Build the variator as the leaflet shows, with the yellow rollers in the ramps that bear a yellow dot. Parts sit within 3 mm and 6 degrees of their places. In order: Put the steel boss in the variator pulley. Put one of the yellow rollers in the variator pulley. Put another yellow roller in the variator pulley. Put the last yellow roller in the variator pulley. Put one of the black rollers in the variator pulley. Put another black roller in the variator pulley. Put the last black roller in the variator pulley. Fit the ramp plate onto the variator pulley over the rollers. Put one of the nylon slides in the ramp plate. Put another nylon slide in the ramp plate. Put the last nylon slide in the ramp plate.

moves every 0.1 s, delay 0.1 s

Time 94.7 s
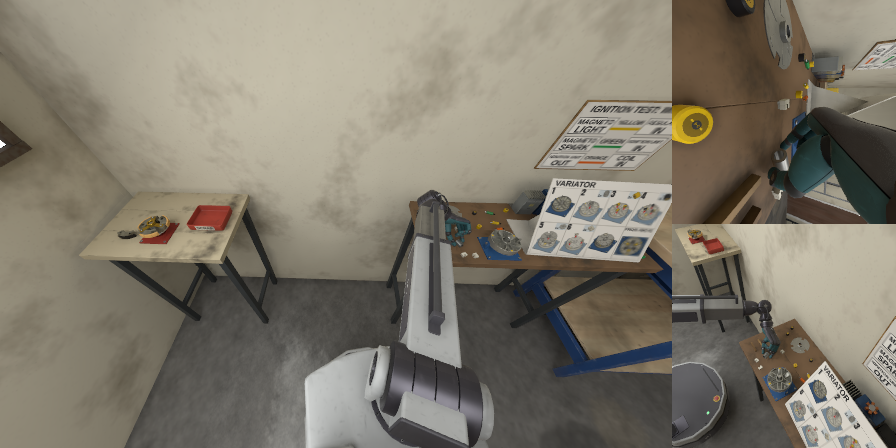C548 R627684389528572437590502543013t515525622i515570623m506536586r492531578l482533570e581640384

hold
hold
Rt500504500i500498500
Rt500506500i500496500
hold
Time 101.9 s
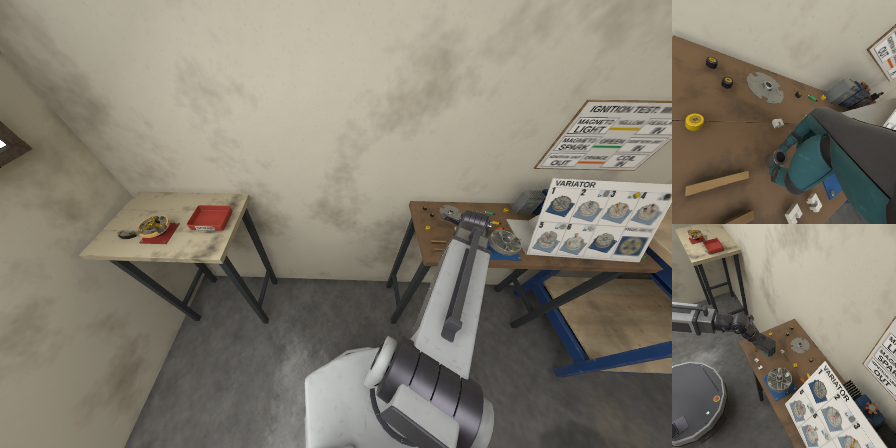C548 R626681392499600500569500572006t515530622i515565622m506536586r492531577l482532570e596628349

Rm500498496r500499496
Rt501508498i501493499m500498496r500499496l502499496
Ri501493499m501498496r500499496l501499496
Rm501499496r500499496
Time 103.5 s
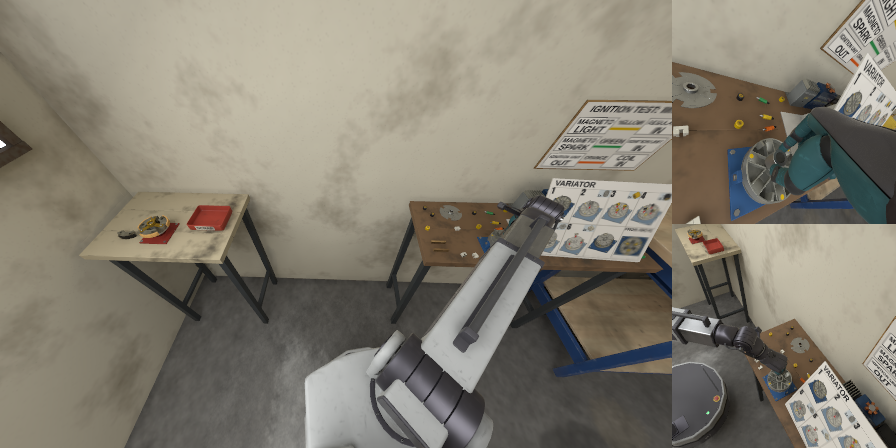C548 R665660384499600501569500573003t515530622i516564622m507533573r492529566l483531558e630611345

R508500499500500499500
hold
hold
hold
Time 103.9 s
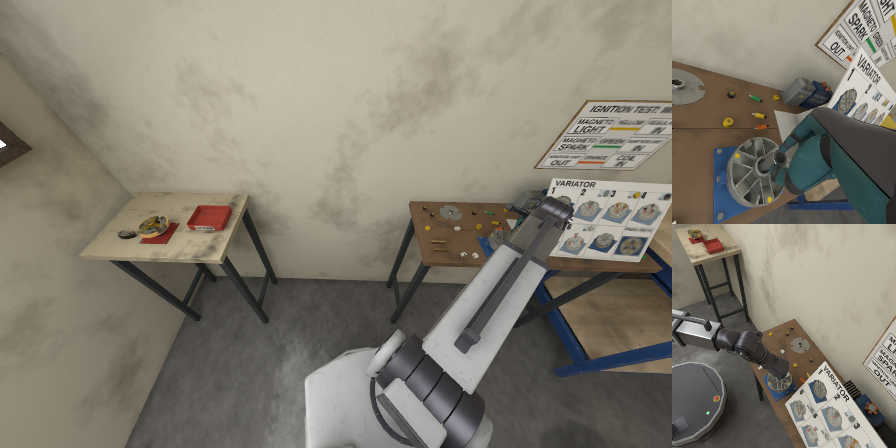C548 R667660383500600501569500573003t515530622i516564622m507533573r492529566l483531558e632611344

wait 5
R500501501498500500500
R500503502496500501500
R500505502
R500506502
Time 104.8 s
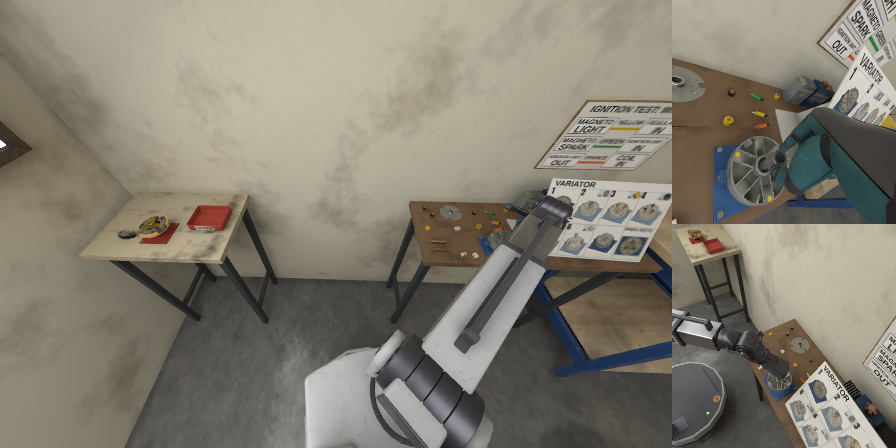C548 R667661383499600497569502572003t515530622i516564622m507533573r492529566l483531558e632612346

R499509501
R499512501
R499513501t502508498i501495499r499501499l501500501
R499513501
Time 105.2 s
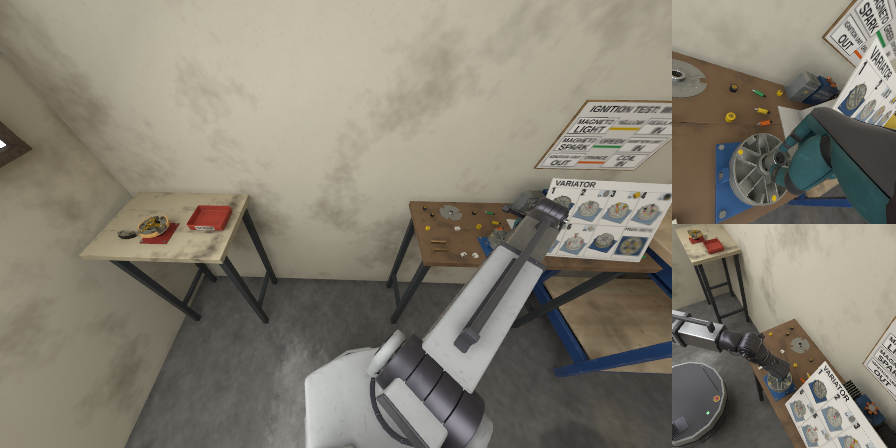C548 R667665383499600497569503572003t515530622i516564622m507533573r492529566l483531558e632616346

R499510501
R500507501
R500504501t501509497
hold
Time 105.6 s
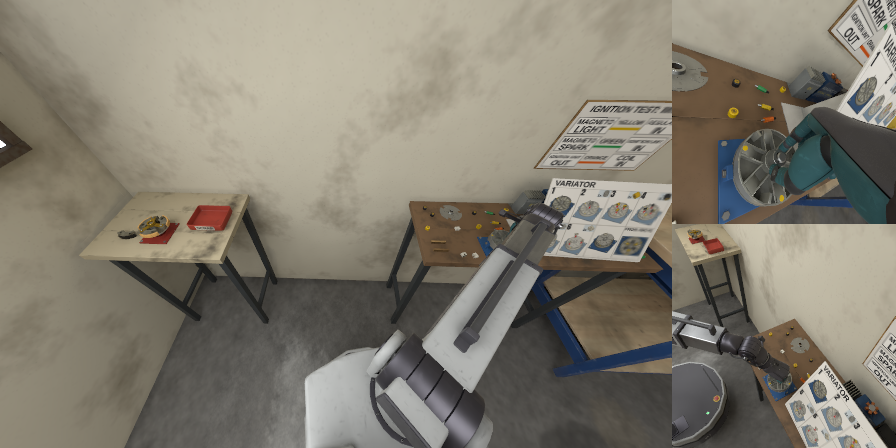C548 R667669383499600497569503572003t516530622i516564623m507532573r492529566l483531558e632618346

R499500501
hold
Rt500506498i500496499
Rt500502500i500498500r500500499l500500501
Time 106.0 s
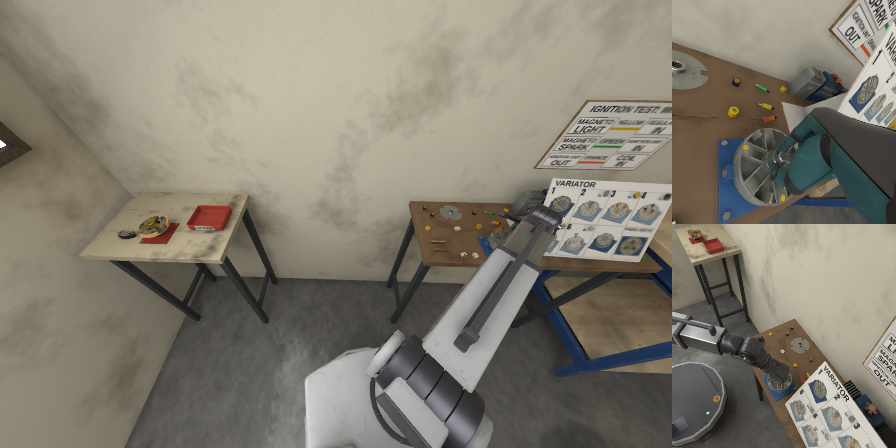C548 R667670383499600497569503572003t516530622i516564623m507532573r492529566l483531558e632619346

Rt500499500i500501500r500500501l501500500
Rr499500500l501500500
Rt500499500i500501500r500500499l501500500
Ri500501500r500500499l499500500
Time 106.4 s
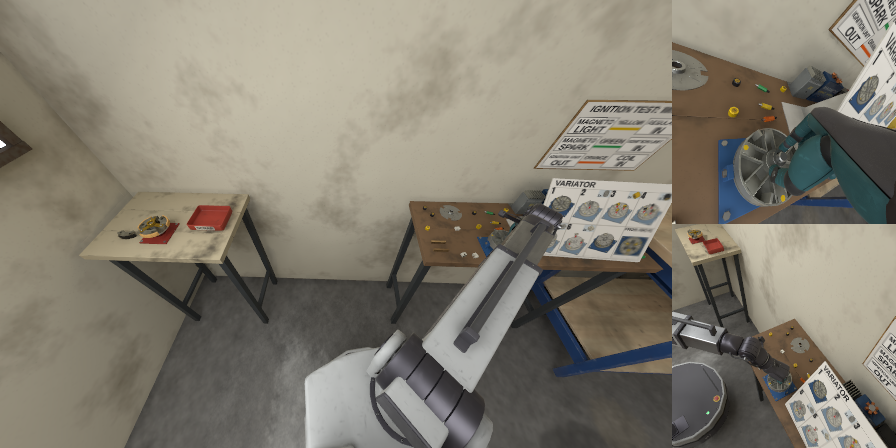C548 R667670383499600497569503572005t515528622i516565623m507532573r492529567l483531558e632619346

Rt500497500i500504500m500501503r500500503l500500502
Rt500495500i499506500m500502507l500499506
Rm500501506l500500505
Rm500501504r500501503l500500507
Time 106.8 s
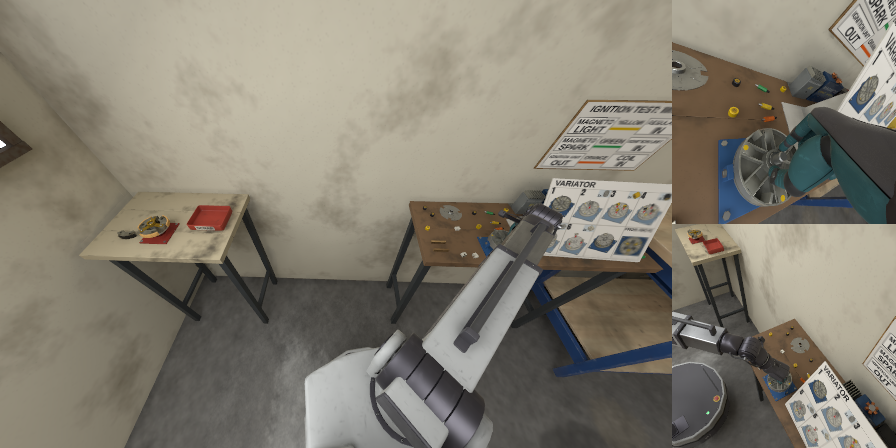C548 R667670383499600497569503572010t515526622i516568623m507533576r492529569l483531560e632619346

Rm500501503r500501503l500502508
Rm500501503r500501503
Rm500501503r500501503
Rm499501503r499501503
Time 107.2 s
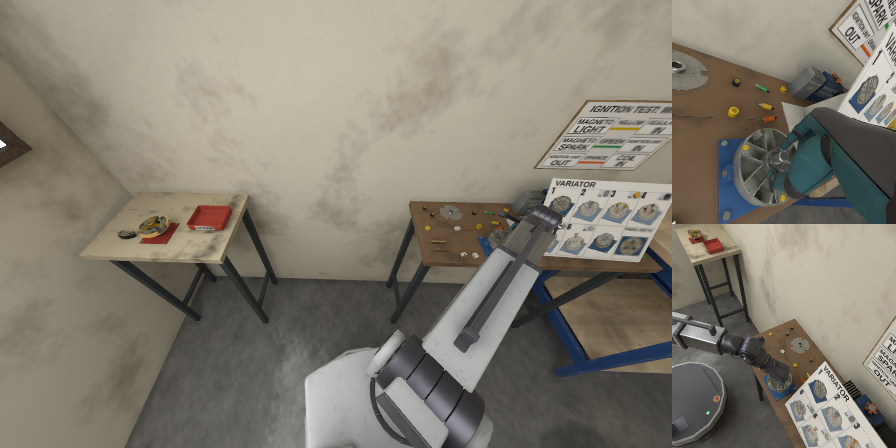C548 R667670383499600497569503572014t515523622i515571623m507535582r492531575l482532569e632619346

Rm499501503
Rm500501503r500500502
Rr500500501l500500501
R498498501499500499500t500502500i500501500m500501502
R494487503498501498500t500504500i500497500
R486476507495502497500
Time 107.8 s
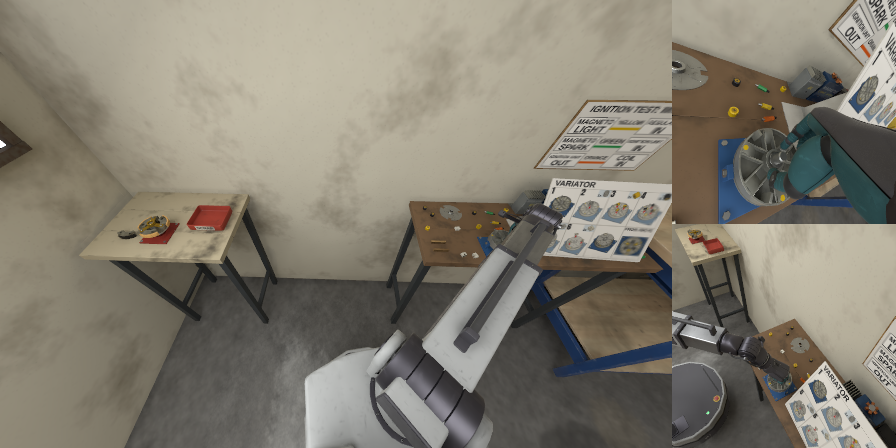C548 R667669383500600496569503572015t515524622i515572623m506536586r491531578l481532570e631617347

R469477515490504493500
R452485522485507489500t500503499
R442496526483508488500t501513496i502489498m500499498r500499497l501500498
R440505527483508488500t499500500i500499500m500500501r500500499l501500500
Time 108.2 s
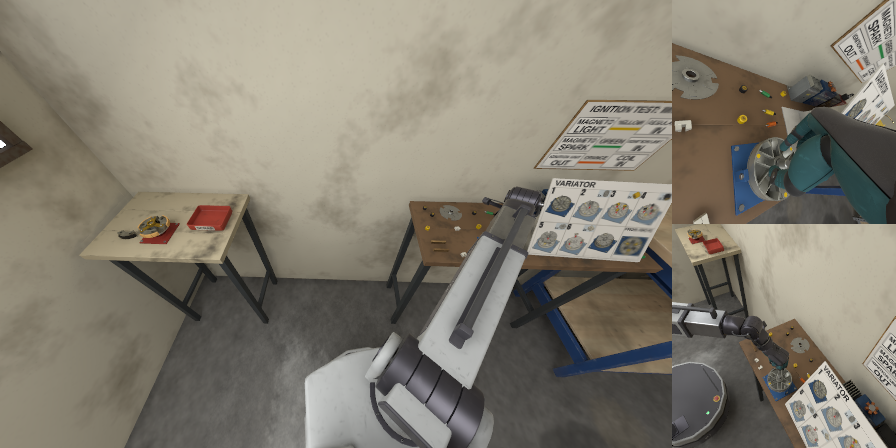C548 R652661389511597480575505566009t515528622i515568623m506537586r491531578l481532570e609611362

R440513527484508488500t500506498i501494499m500499499r500500499l501500500
R441517526484508488500t499493502i499507501m500500501r500500501l500501502
R442520526483508489500t500498500i500503500l500501501
R444521526483508489500t501506498i501495499m500499498r500499498l501500499
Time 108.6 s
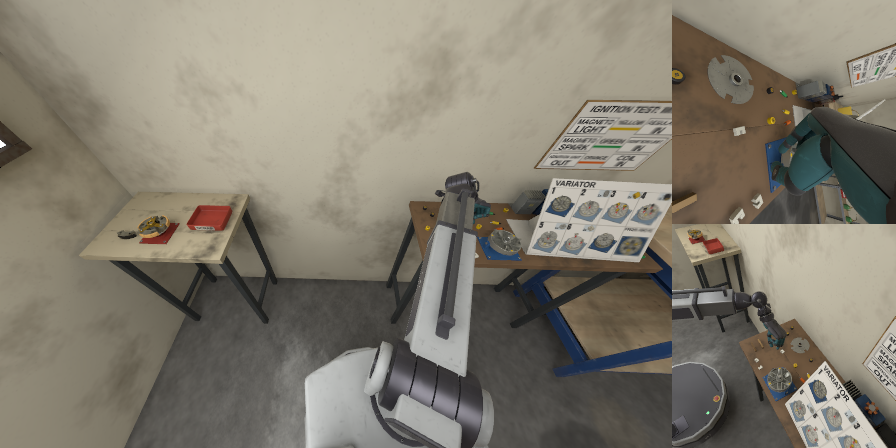C548 R627666399524587456583505555004t515531621i516565622m506536586r491531578l482532570e582620383

R445523525483508488500t500497501i499501500m500500501r500500499l501500500
R448525523484508488500r500501500
R459523519486507490500i499505501r500500501
R472518513488506493500
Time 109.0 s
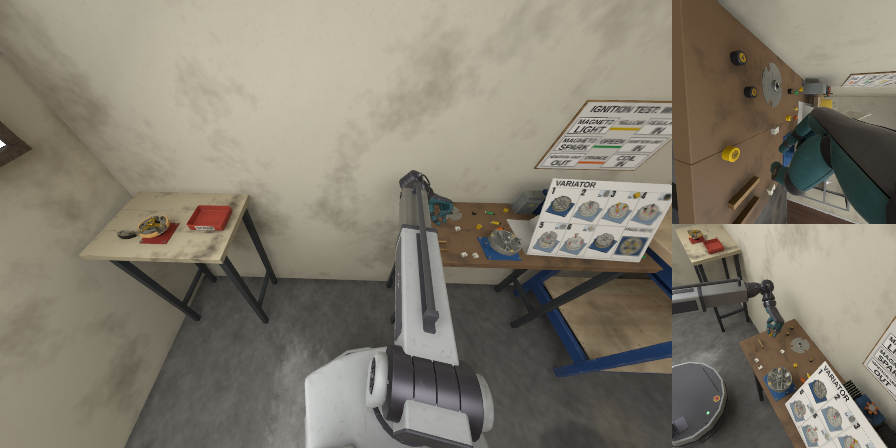C549 R605674408531569435590501544007t515529622i515566622m506536587r492532578l482532570e560636403

R486511507493504497500
hold
hold
R500500500500500500500
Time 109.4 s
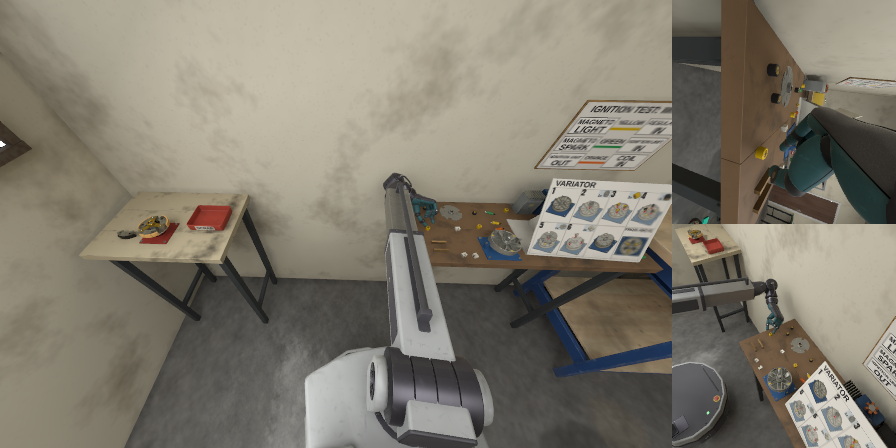C549 R600678410531562428592500540009t515527622i515568623m506536587r492531578l482532570e556640408

hold
hold
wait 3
R502500500
hold
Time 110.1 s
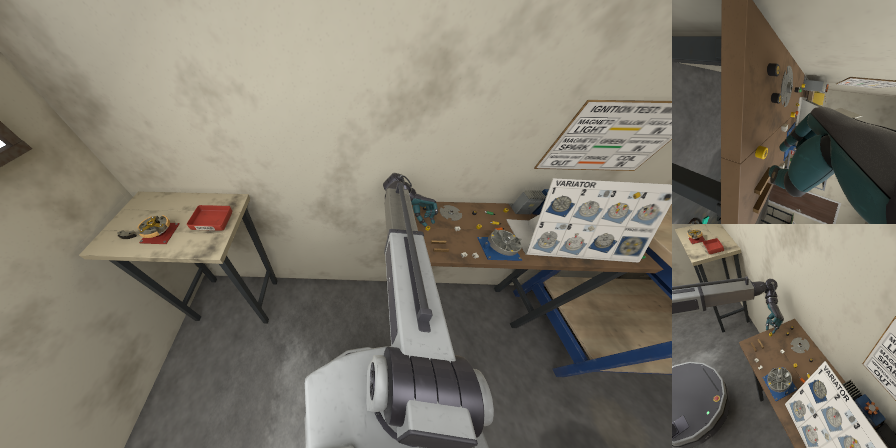C549 R600678410531562428592500540009t515527622i515568623m506536587r492531578l482532570e556640408

hold
hold
R501509501
R501517501499499500500
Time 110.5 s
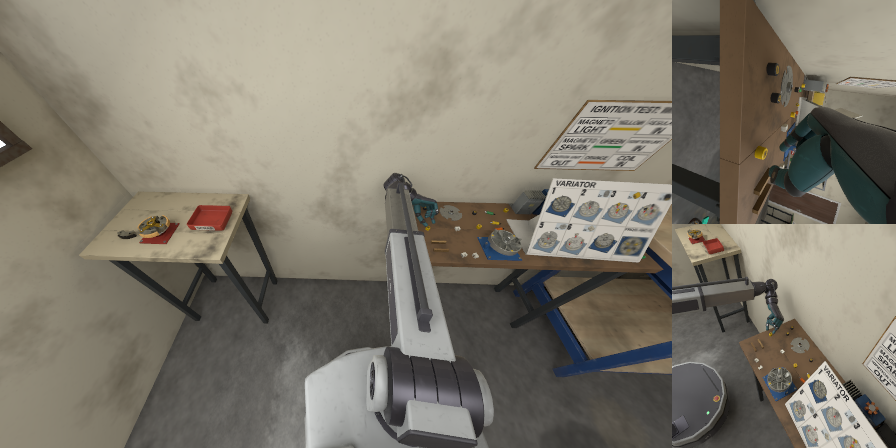C549 R601678410532562428592500540009t515527622i515568623m506536587r492531578l482532570e557641408

R501516500
R500510500
R500505500
hold
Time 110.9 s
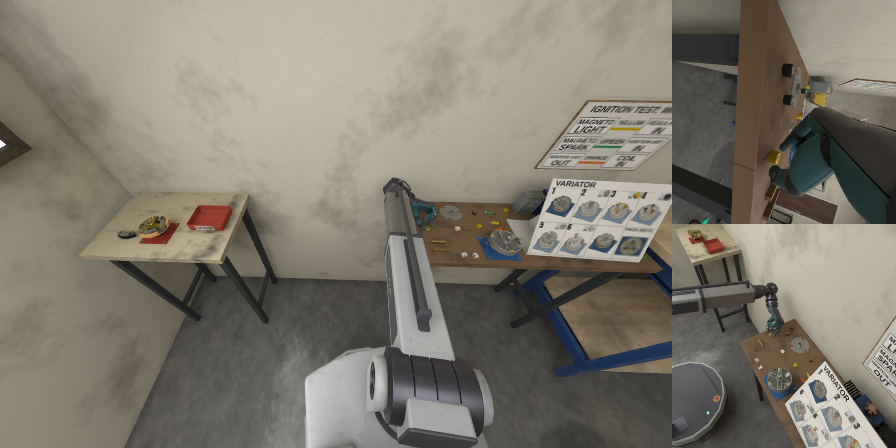C549 R601684410532561428591500541009t515527622i515568623m506536587r492531578l482532570e557646408

hold
hold
Rt500505500i500496500
Rt500506500i500495499
Rt500506500
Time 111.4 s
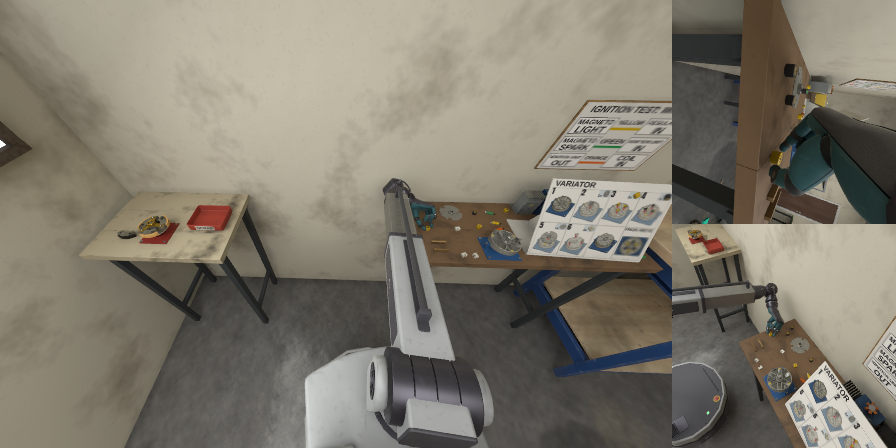C549 R601684410532561428591501541006t515529622i515566623m506536587r492531578l482532570e557646408

Rt500501499i500499500
Rt501505498i501496499m500499497r500499497l501500498
Rm500498496r500499496l501499496
Rm500498496r500499496
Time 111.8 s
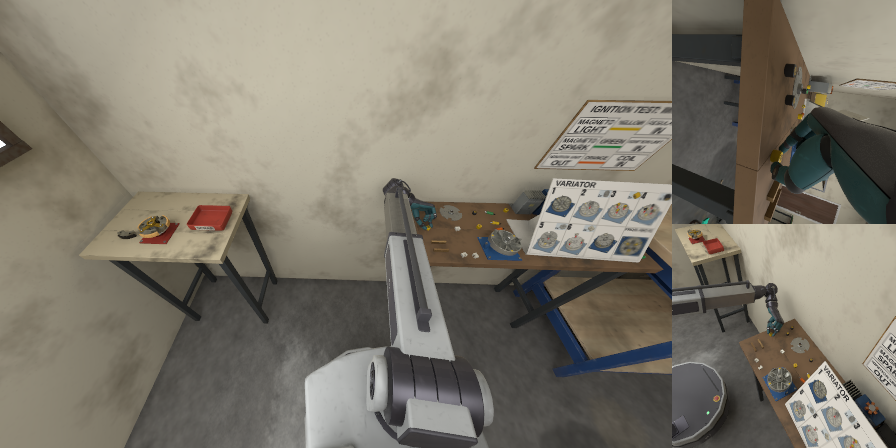C549 R601684410532561428591501541001t515533621i516563622m506536586r492531577l482532569e557646408

Rm500498496r500499496l501499496
Rm500498496r500499496l501500496
Rm500499496r500499496l501500497
Rm500499496r500499496l501500497
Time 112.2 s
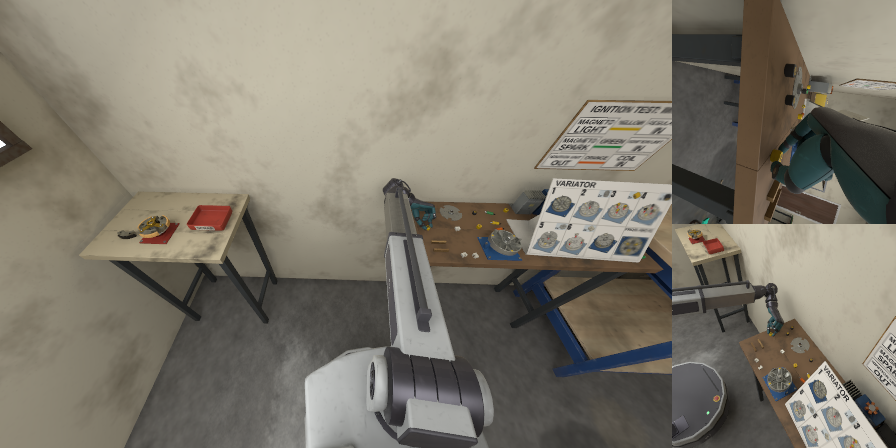C549 R601684410532561428591501541000t515533621i516563622m506533580r492529572l483531563e557646408

R501498500505501502500
R502493498515503504500m500500497r500500497
R503490496525505507500
R505491494532506510500
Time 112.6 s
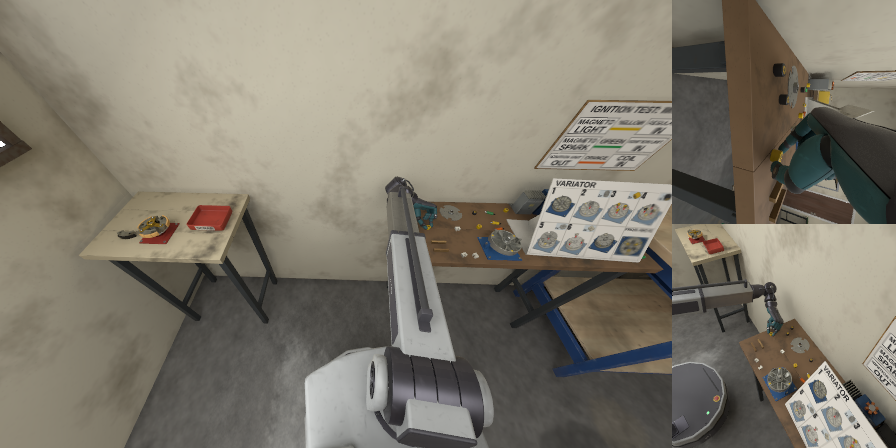C549 R601683409527573437592498538000t515533621i516563622m506533577r492529570l483531561e558642405

R505494493536507511500
R505497493538508511500m500500499r500500498
R505499493538508511500
R505501492538507511500
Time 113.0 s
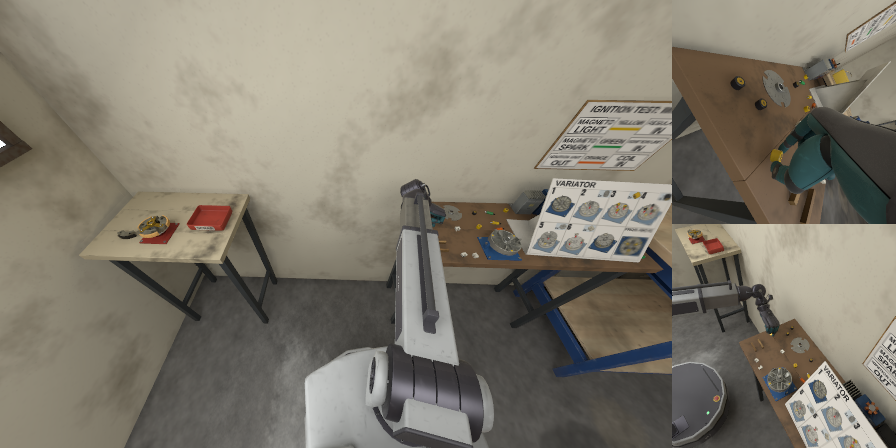C549 R603682408506599488597497525000t515533621i516563622m506533576r492529569l483531561e567630380

R505502492536506510500
R504503493531506508500
R502505496521504506500
R501506498509502503500
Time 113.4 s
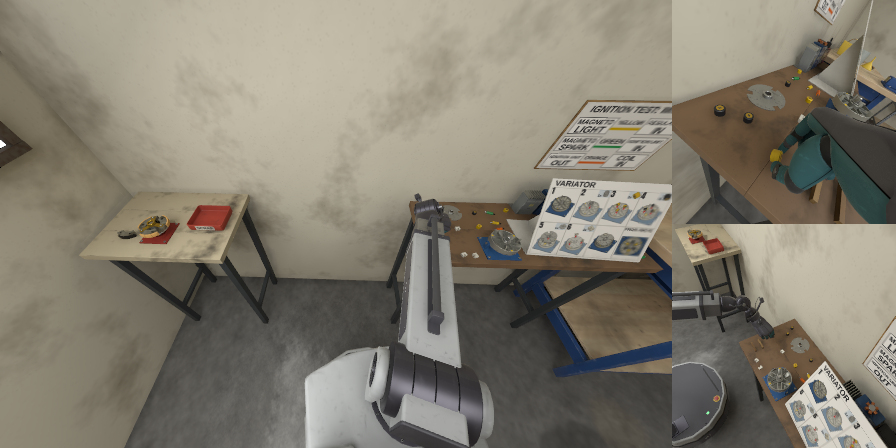C548 R604683407495595532599500516000t515533621i516563622m506533576r492529569l483531561e571633360

R501505500
hold
hold
hold
Rt500502499i500498500r500500499
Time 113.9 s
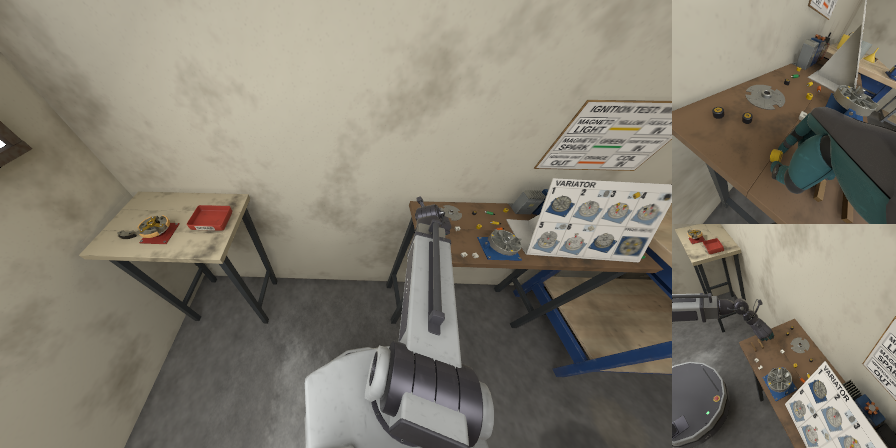C548 R604684407494594533599501515000t515533621i516563622m506533576r492529569l483531561e572634359

Rt501500500i500501500r499500500
Rt500499500r499500500
Rt500499500r500500499
Rt500498500i500501500r500500499
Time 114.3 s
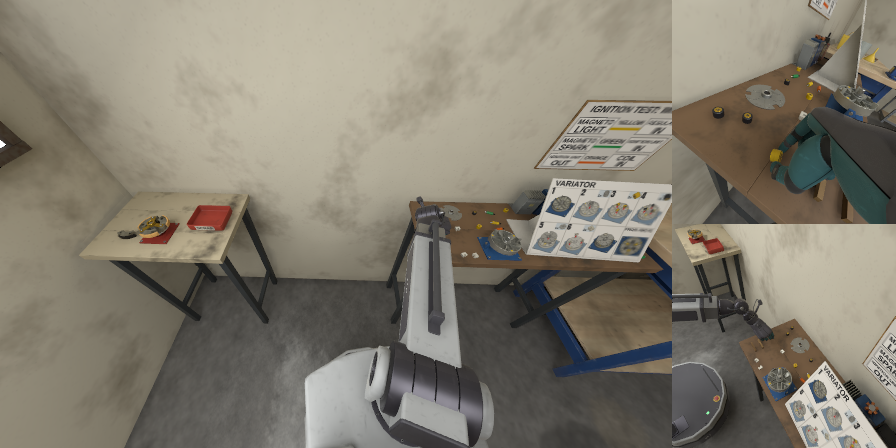C548 R604684407494594533599501515001t516532621i516564622m506533576r492529569l483531561e572634359

Rt500499500
hold
Rt500497500i500503500m500501503r500501503l500500502
Rt499495501i499504501m500500506l499501506
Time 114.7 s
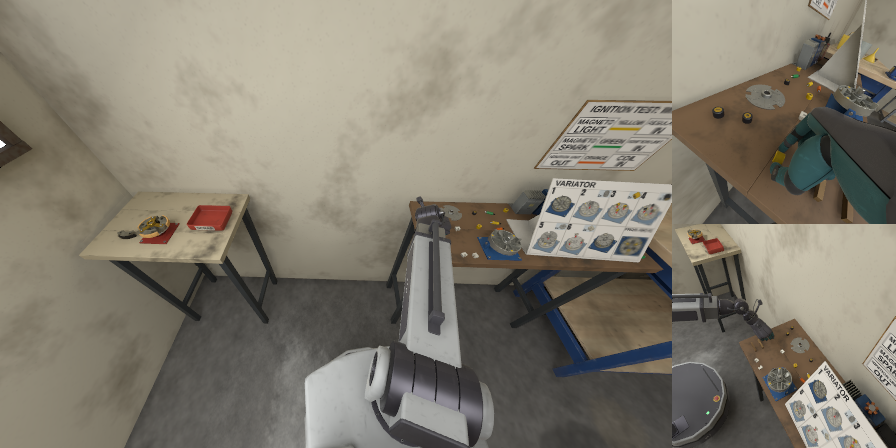C548 R604684407494594533599501515002t516531621i516565622m506533576r492529569l483531561e572634359

Ri499504501m500501506l499501505
Rm500501506r500501503l499501505
R500500501500493499500m500501503r499501503
R501499501498482496500m500501503r499501503
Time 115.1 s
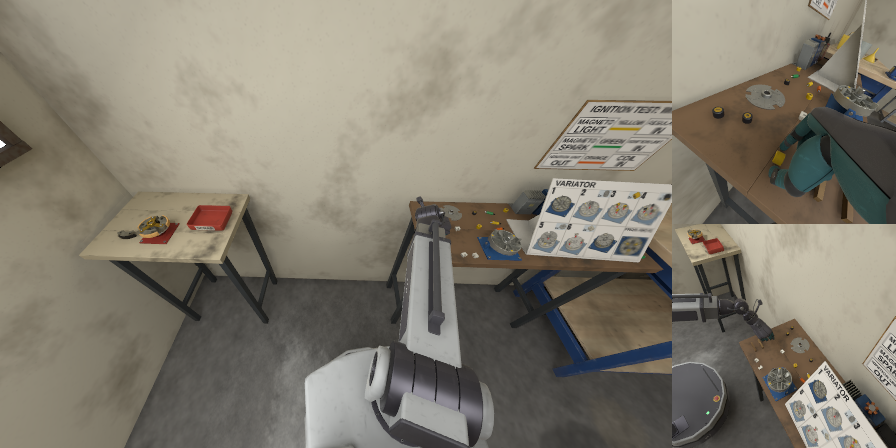C548 R604684407493594533598500519010t515527622i515569623m507534583r492530574l482532567e572634359

R501498501496472494500m500501503r499501503l500501502
R501497502495465493500m500502503l501501502
R501497503494462492500r500500502
R501498503494461492500
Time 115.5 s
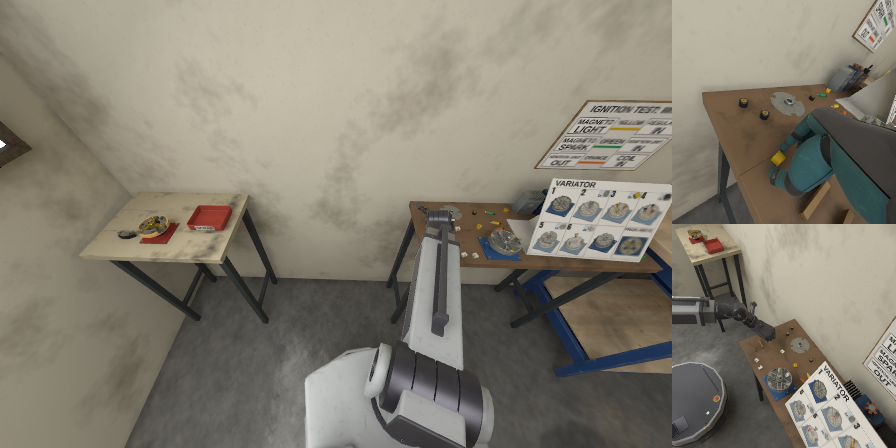C548 R604683407490597523582495557011t515526622i515569623m507536586r491531577l482532569e577634355

R500499503495460493500l500500501
R500499503495460493500l500500501
R500499503495461492500
R499500503495461493500l500500501
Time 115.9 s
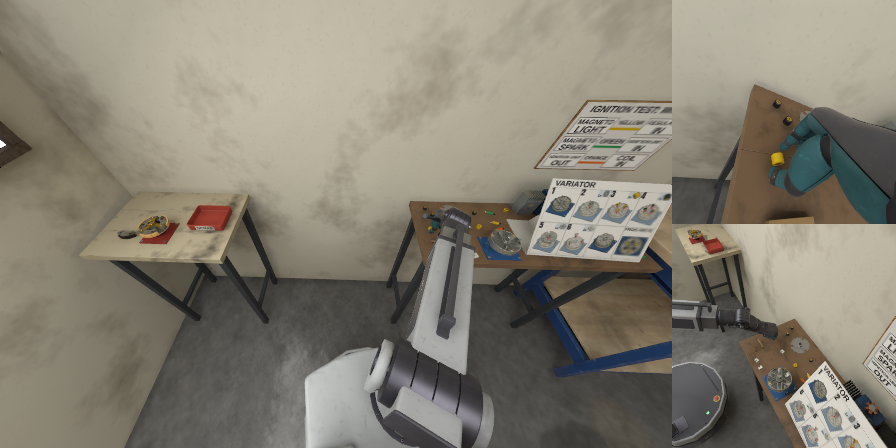C548 R604683407493599508529494596011t515526622i515569623m507536587r491531578l482532570e591632355

R499501502495464494500
R499501502496471495500
R499500501497481497500
hold
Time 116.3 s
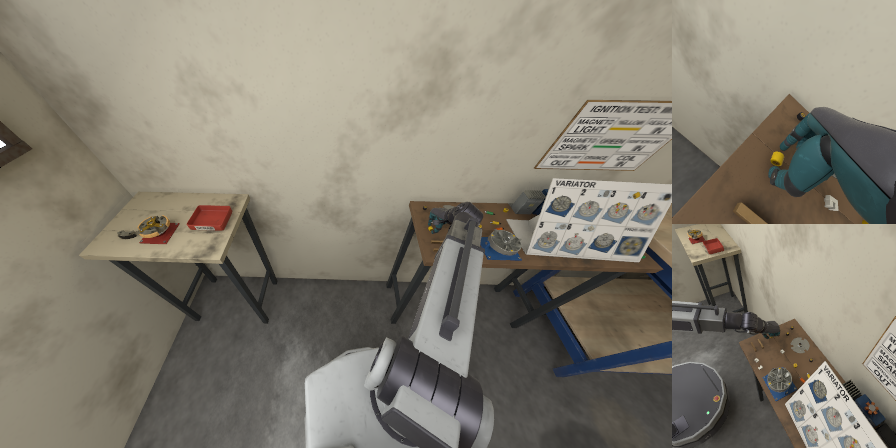C548 R604683408499600501489499599011t515526622i515569623m507536587r491531579l482532570e597631359

R500500501500498500500
hold
hold
Rt500505499i500494499
Rt500506499i500493499
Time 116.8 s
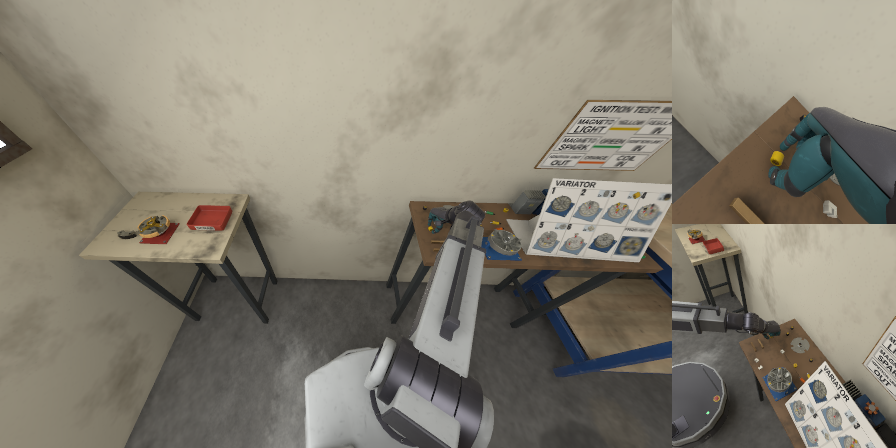C548 R604683408500600501485499599011t515526622i515569623m507536587r491531579l482532570e599630360

Rt500506500
Rt500504500i500499500
Rt500503500
Rt500504500
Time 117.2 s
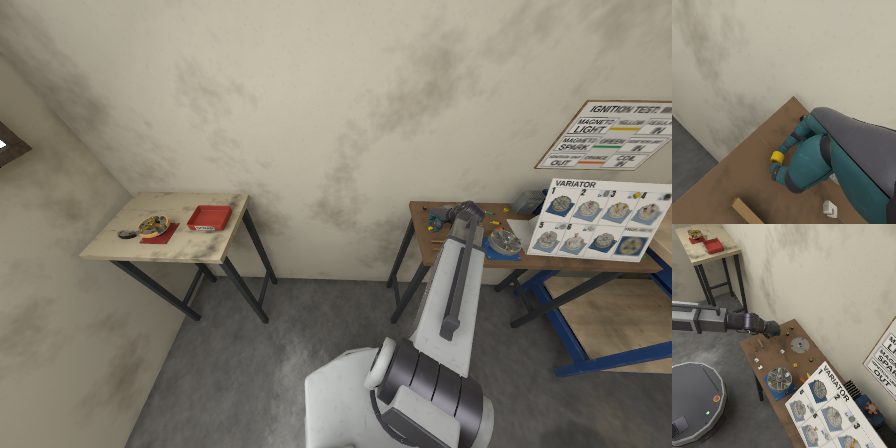C548 R604683408500600501485499599002t515533622i516563622m507536587r491531579l482532570e599630360

Ri500497500
Ri501496499
Rt500502499r500500499
Rt501506498i501495499m500499496r500499496l501500498
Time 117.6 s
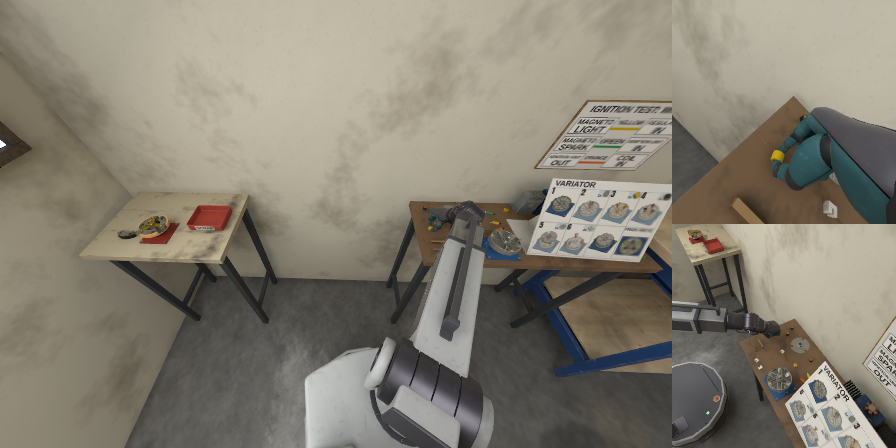C548 R604683408500600501485499599000t515535622i516562622m507536587r491531579l482532570e599630360

Rm500498496l502499496
Rm500498496r500499496
Rm500498496r500499496l501499496
Rm500498496r500499496l501499497
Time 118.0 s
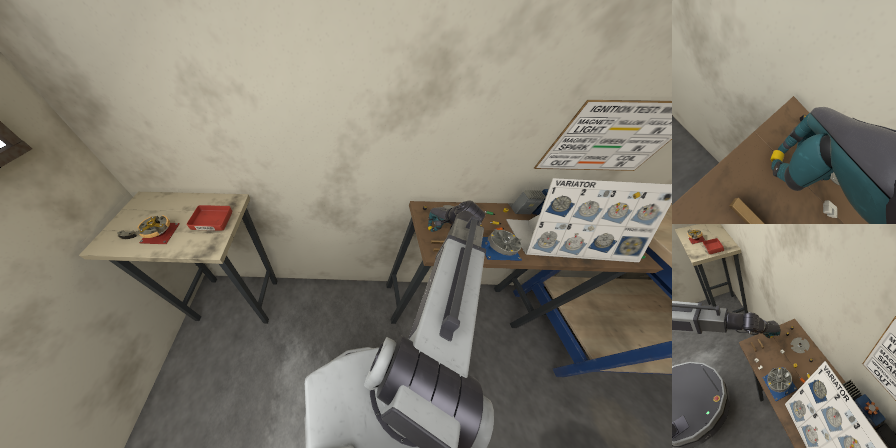C548 R604683408500600501485499599000t515536622i516562622m507534583r491530575l483531566e599630360

Rm500499496r500499496l501500497
Rm500499496r500499496l501500498
hold
R499500501
Rm500500498r500500497
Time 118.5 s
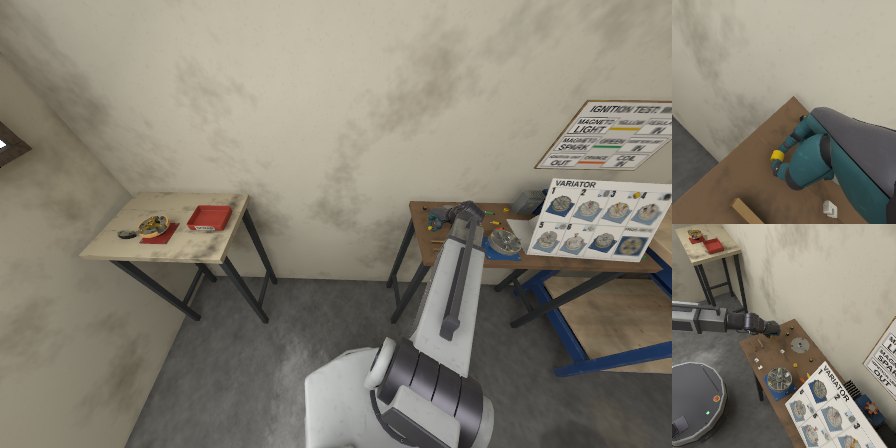C548 R604683408500600501485499599000t515536622i516562622m507533577r491529571l483531562e599630360

hold
hold
R507489498499502500500
R517477494498505500500
R532472489497511501500
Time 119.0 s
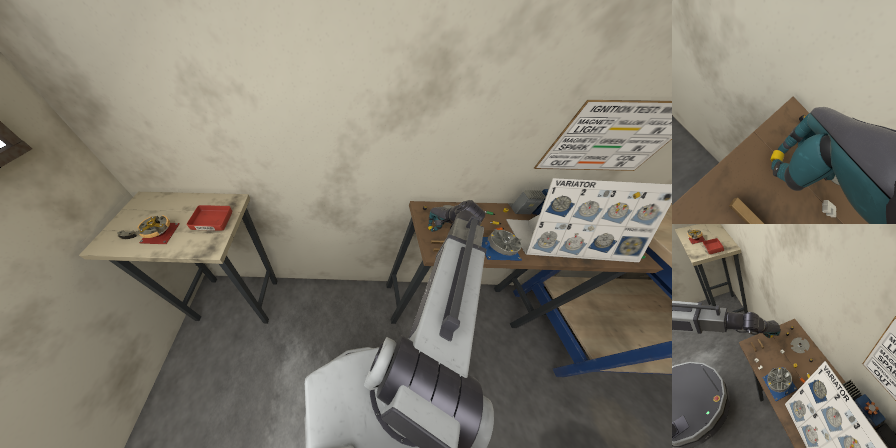C548 R606680407500600500487500599000t515536622i516562622m507533576r492529570l483531561e601626359

R547473485496516501500
R554477482495518501500
R557481480495519501500
R558484480495519500500
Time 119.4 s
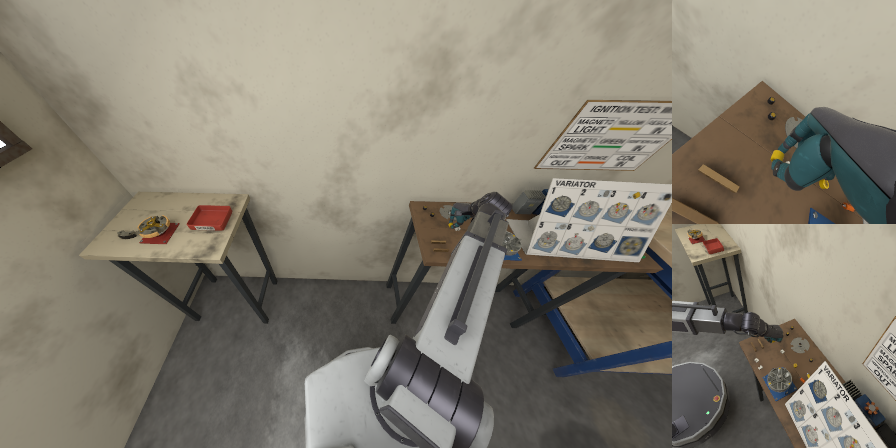C548 R626669400497600495510506599000t515536622i516562622m507533576r492529570l483531561e615616355

R559487480495520500500
R559492481495521500500
R556498481494521500500
R543507486495518500500
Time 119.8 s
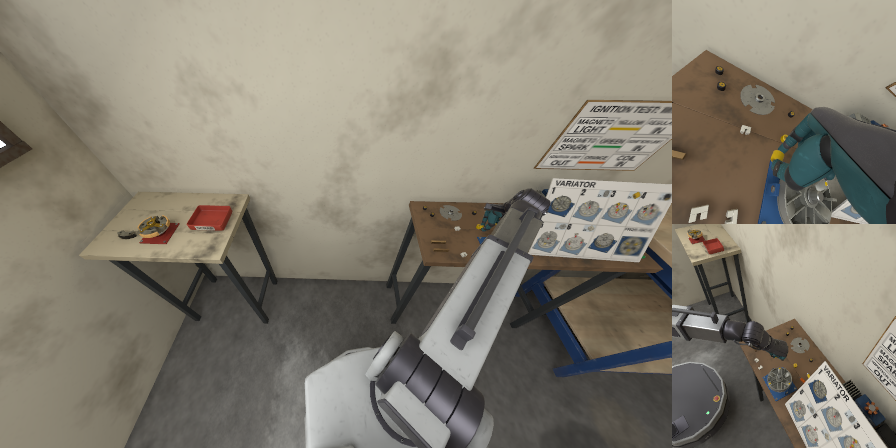C548 R651664391493599489539513591000t515536622i516562622m507533576r492529570l483531561e631612352

R527514491496513500500
R512511497
R504504500499502499500
hold
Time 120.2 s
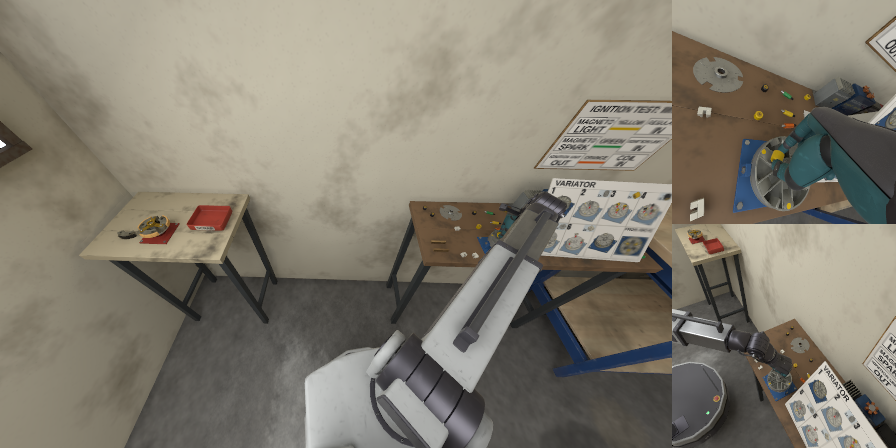C548 R661668387490599486552517584000t515536622i516562622m507533576r492529570l483531561e636614353

hold
hold
hold
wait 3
R499503501498501501500
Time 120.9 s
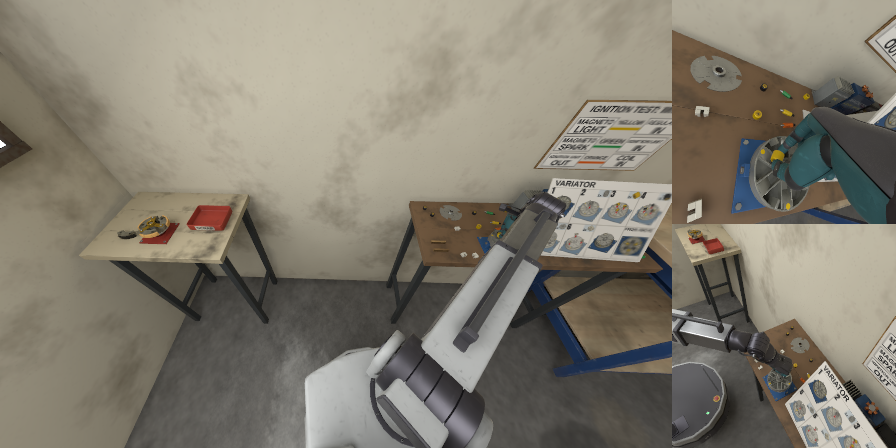C548 R661668387491599486553517583000t515536622i516562622m507533576r492529570l483531561e636614353

R499505501496502502500
R500504501
R499503501
R499502501
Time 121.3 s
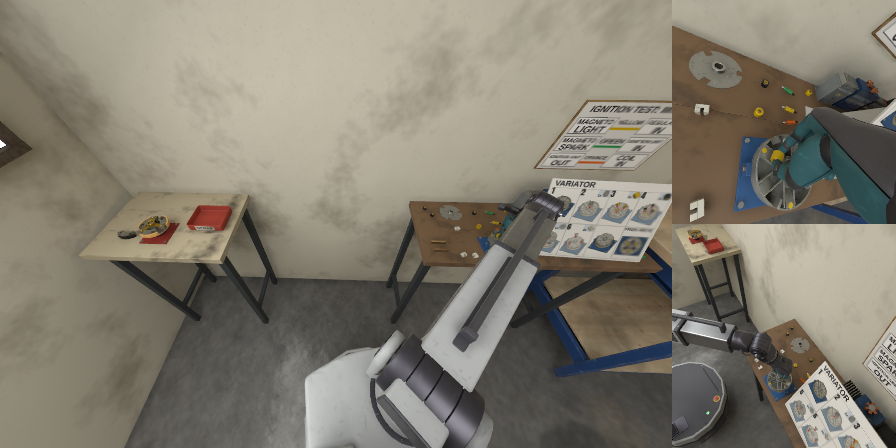C548 R661670387489598482554521582000t515536622i516562622m507533576r492529570l483531561e636615354

R500500502
hold
R500500502501500500500
R499501500506500497500
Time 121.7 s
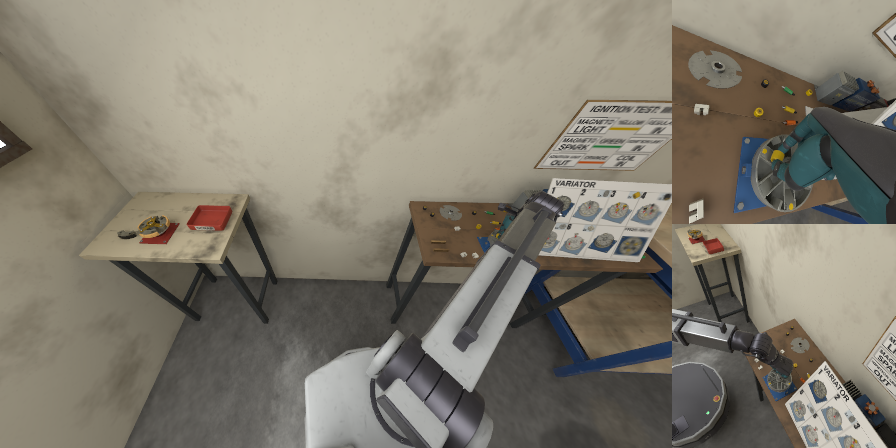C548 R661670387489598483554520582000t515536622i516562622m507533576r492529570l483531561e637616355

R497502497510500494500
R497502497510500493500
R498502498507500495500
hold
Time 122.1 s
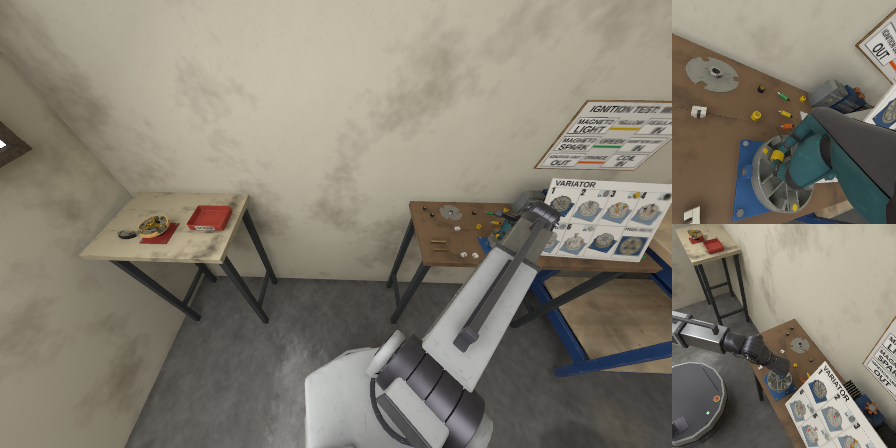C548 R661671387497600496555505584000t515536622i516562622m507533576r492529570l483531561e632619347

R499501501501500499500
R499500501
hold
hold
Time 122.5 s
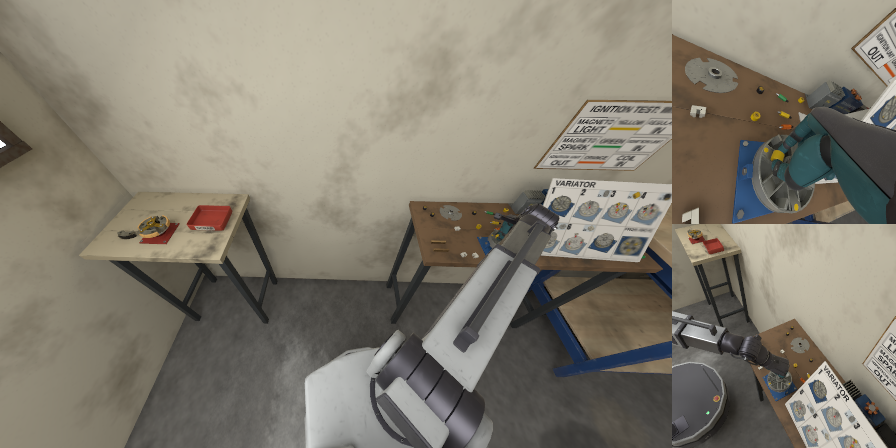C548 R661671386498600497555504584000t515536622i516562622m507533576r492529570l483531561e631619346

hold
Rt501502499i500498499r500500499l500501500
Rt500501500i500501500r500500499l500500499
Rt500499500r499500500l500500501
Rr500500501l500500501
